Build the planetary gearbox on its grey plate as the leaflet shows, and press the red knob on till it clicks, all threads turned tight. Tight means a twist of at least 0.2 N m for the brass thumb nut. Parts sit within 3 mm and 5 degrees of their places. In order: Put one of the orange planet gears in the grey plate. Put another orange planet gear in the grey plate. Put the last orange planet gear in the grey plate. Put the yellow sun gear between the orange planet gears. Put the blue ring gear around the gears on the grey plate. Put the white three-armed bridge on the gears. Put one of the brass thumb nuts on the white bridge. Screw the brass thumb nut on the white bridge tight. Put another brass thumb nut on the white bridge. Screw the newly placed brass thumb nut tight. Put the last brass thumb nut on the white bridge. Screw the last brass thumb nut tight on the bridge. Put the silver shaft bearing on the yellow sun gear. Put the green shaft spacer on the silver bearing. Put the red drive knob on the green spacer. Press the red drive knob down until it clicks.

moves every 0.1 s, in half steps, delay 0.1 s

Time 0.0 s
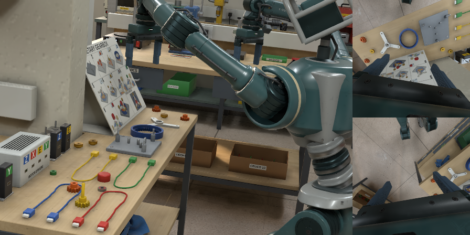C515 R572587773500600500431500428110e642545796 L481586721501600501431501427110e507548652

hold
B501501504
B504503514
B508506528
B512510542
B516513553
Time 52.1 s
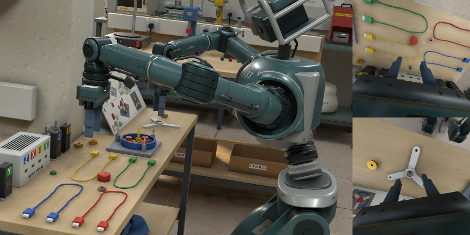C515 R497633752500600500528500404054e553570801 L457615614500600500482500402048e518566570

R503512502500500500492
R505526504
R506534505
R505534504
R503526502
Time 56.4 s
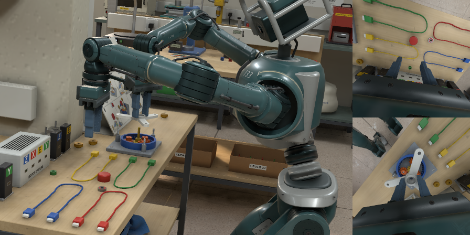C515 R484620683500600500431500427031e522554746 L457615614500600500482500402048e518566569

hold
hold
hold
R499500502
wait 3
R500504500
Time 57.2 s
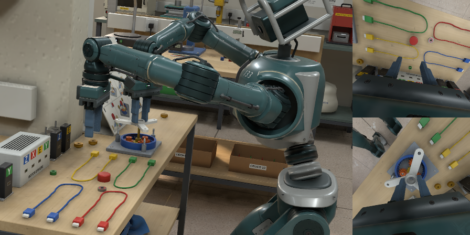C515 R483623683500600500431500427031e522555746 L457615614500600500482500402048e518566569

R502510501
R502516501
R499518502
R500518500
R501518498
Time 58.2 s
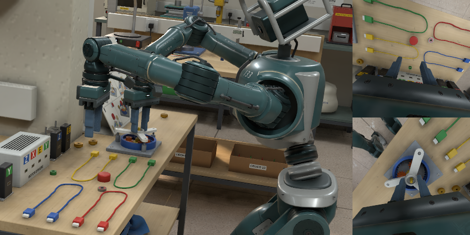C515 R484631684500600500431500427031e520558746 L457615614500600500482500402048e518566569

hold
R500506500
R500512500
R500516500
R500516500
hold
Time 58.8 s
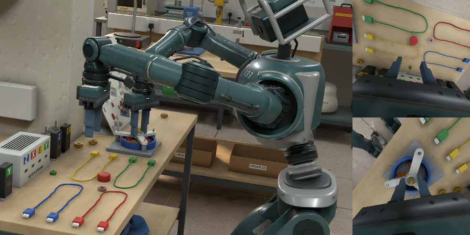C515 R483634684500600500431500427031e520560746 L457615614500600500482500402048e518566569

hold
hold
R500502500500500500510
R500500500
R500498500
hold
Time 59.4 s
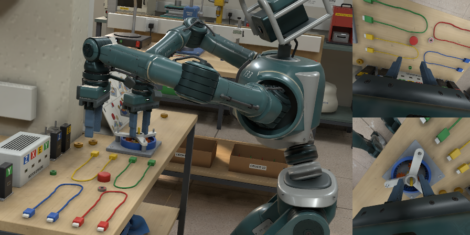C515 R483634684500600500431500427041e520560746 L457615614500600500482500402048e518566569

hold
hold
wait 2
R500478500
R499456504
R505442526500494500500e519468525
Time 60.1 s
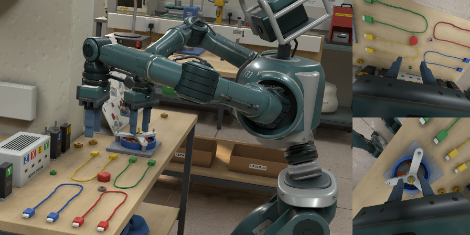C515 R483629684500600500431500427041e521558747 L457615614500600500482500402048e518566569

R510442553500488500508e526466548
R515464579500484500500e530480573
R520492596500482500500e533494586
R521502604501482498500e538502592
R521504604501482498500e541506587
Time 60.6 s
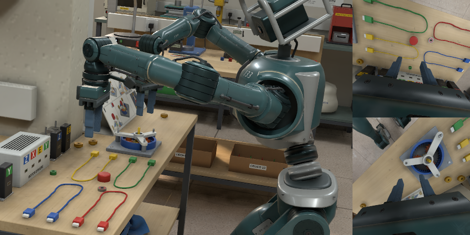C515 R487621702499600500441499419047e527553761 L457615614500600500482500402048e518566569

R521504604501482498500e547510584
R520502606500482500500e552512583
R519502603500482500500e554516577
R521502604501482498500e559518571
R520504606501482498500e561522565
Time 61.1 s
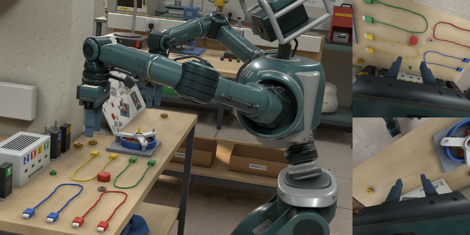C515 R493622731500600499456499410049e540556785 L457615614499600500482500402048e518566569

R520502606502482501500e564524561
R521502604502482501500e566524556
R521502604501482498500e565524547
R519502603501482498500
R520504606503482500500
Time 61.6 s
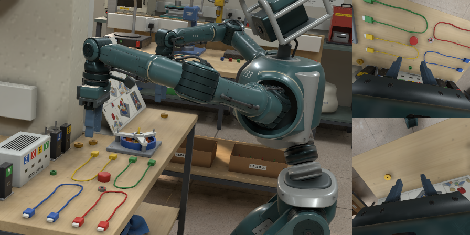C515 R499623762500600499474500403049e561564803 L457615614500600500482500402048e518566569

R520518599502486501500
R519532587500492500500
R512544557501496498500
R505548526
R501540506
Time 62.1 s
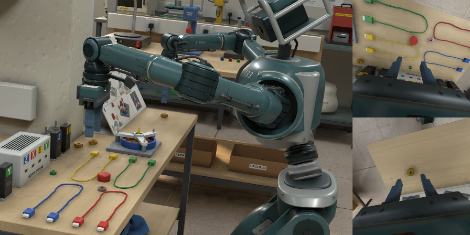C515 R503630781500600500481500402049e572572809 L457615614500600500482500402048e518566569

R500524500e500498500
hold
hold
hold
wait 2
R498514499500500500492
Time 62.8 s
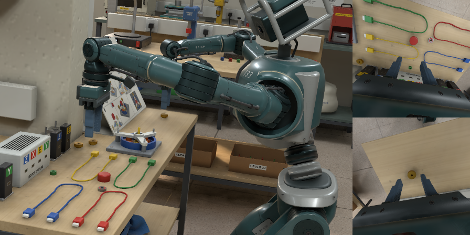C515 R503635781500600500481500402049e572573809 L457615614500600500482500402048e518566569

R498528499
R498534499
R501534498
R501524498
R500516500
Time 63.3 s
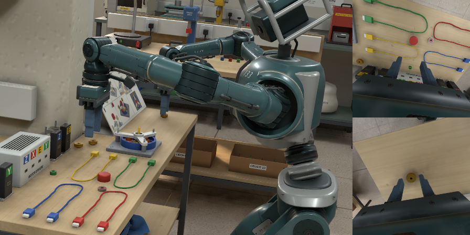C515 R502641780500600500481500402041e570575809 L457615614500600500482500402048e518566569

hold
R500504500
R500502500500500500460
hold
hold
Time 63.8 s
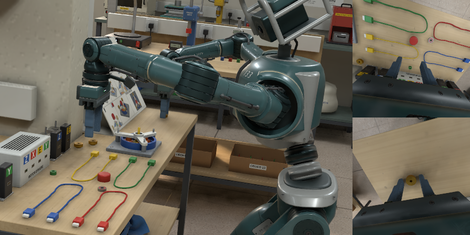C515 R502644780500600500481500402039e570575809 L457615614500600500482500402048e518566569

hold
hold
hold
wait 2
R500480500
R500456500
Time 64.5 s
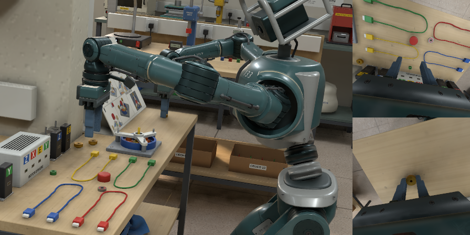C515 R502643780500600500481500402025e570575809 L457615614500600500482500402048e518566569

R498426499
R499408494
R498410473e493464490
R495424448500502500500e478460483
R491454423e464462478
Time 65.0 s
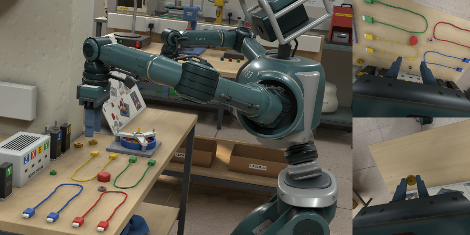C515 R502621775500600500481500402025e569567807 L457615614499600500482500402048e518566569

R490482404e451470472
R491496397e446472469
R491500397498502499500e442472463
R489502396e440472457
R488502395499502502500e439474451
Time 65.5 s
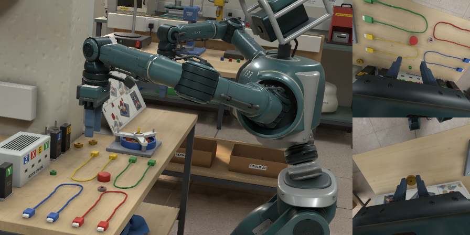C515 R500618751501600500479501402025e558561800 L457615614499600500482500402048e518566570

R491500397499502502500e442478448
R492500396e439478441
R489500396e441480435
R489500399498502499500e445482430
R491500397
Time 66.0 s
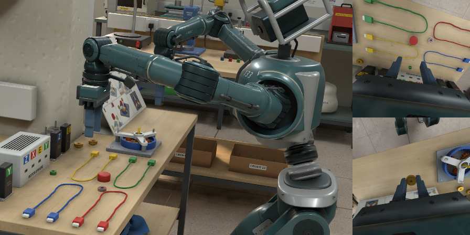C515 R497618723500600501478501402025e541554784 L457615614500600500482500402048e518566570

R491502397
R490510401499500502500
R491522413
R496536446e474508455
R499544479
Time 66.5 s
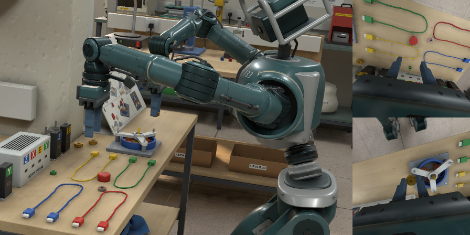C515 R495622697500600501478501403025e528553764 L457615614500600500482500402048e518566570

R500536497
R499522502
hold
hold
hold
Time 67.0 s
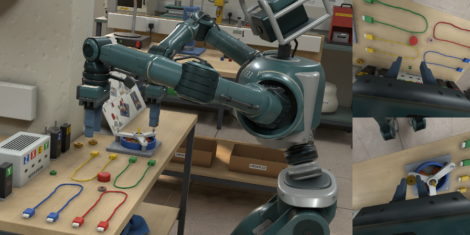C515 R494628696500600500478500403025e526556761 L457615614500600500482500402048e518566570

hold
hold
R500500500
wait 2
R500504500
R501508498
R501512498
R500514500
R500516500
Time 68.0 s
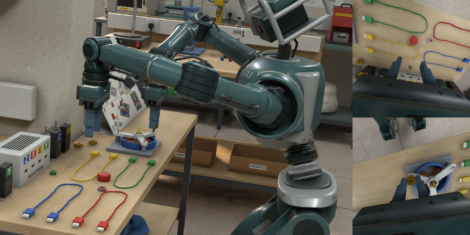C515 R494630696500600500477500403025e525556761 L457615614500600500482500402048e518566570

R500514500
R500508500
hold
hold
R500504500500542500500
R500504500500586500500e507478490
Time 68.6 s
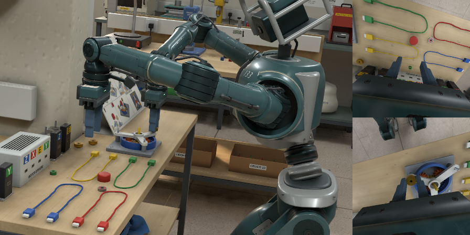C515 R494632696500600500477500403025e525558761 L457615614499600500482500402048e518566570

R500504500500604500500
R500504500500604500500
R500504500500604500500e509472484
R500502500500604500500
R500502500500604500500
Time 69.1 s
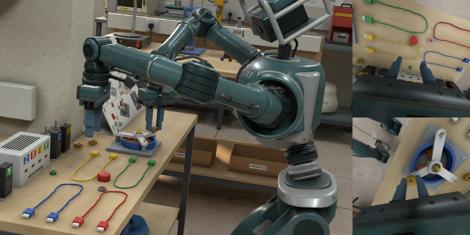C515 R494632696500600500411500455025e527551758 L457615614499600500482500402048e518566570

R499502502500604500500e511472479
R499502502500602500500
R499502502500602500500
R499502502500604500500e516470469
R499502502500604500500
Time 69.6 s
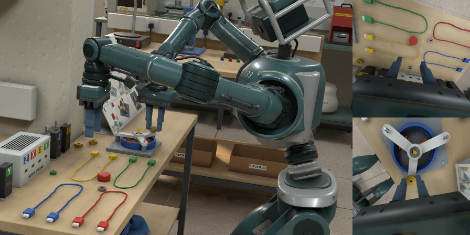C515 R495632696500600500412500547025e530544753 L457615614500600500482500402048e518566569

R499502502500602500500
R499502502501602498500
R499502502501602498500e518472461
R499502502500602500500e511482473
R499502502500602500500e502496494
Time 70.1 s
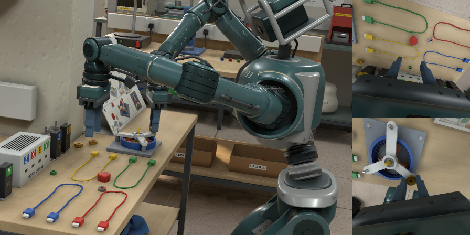C515 R495632696500600500488500599025e534536743 L457615614499600500482500402048e518566570

R499502502500602500500e498500499
R499502502500602500500e501498496
R499502502500604500500e502498494
R499502502500602500500e501500496
R499502502500604500500e500500497
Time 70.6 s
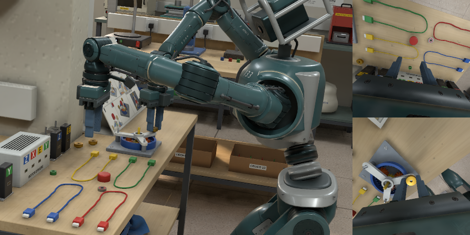C515 R495632696500600500574500567025e535535742 L457615614499600500482500402048e518566569

R499502502500604500500e503494490
R500502503501594498510
R500502503501558498508
R500500500500524500500
hold
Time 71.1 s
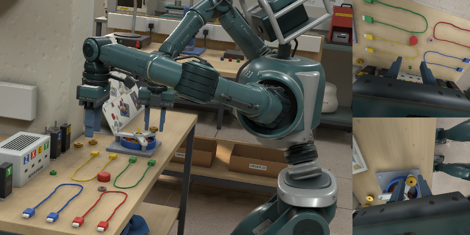C515 R495633696500600500599500489033e537533738 L457615614500600500482500402048e518566570

R500500500
hold
hold
R500500500500454500500
R500500500500410500500
R500500500500392500500
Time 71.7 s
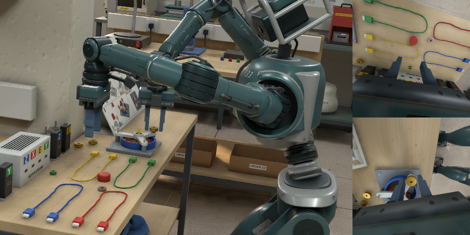C515 R495633696500600500599500511033e536534739 L457615614500600500482500402048e518566569

R500500500500392500500
R500500500500394500500
R500500500499394502500
R500500500499392502500
R500500500500392500500
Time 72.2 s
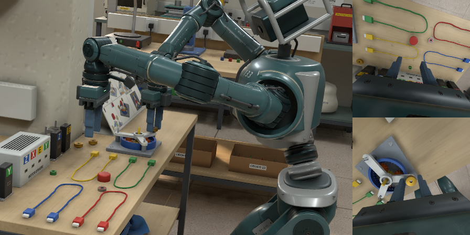C515 R495633696500600500544500590033e531541750 L457615614500600500482500402048e518566569

R500500500500392500500
R498500499500392500500
R500500500500392500500
R500500500500392500500e492524517
R500500500500392500500
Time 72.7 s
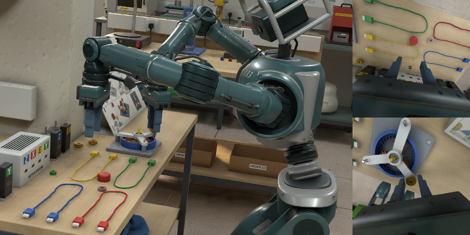C515 R494633696500600500447500585033e527550757 L457615614500600500482500402048e518566569

R501500498500392500500
R500500500500392500500
R500500500500392500500e493522512
R500500500500392500500
R500500500500392500500
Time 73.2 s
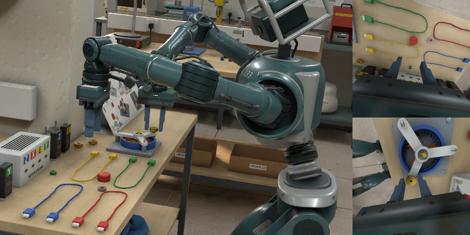C515 R494632696500600500400500501033e525557761 L457615614499600500482500402048e518566569

R500500500500394500500
R500500500500394500500e495520506
R500500500500392500500
R500500500500392500500
R500500500500394500500e497516508
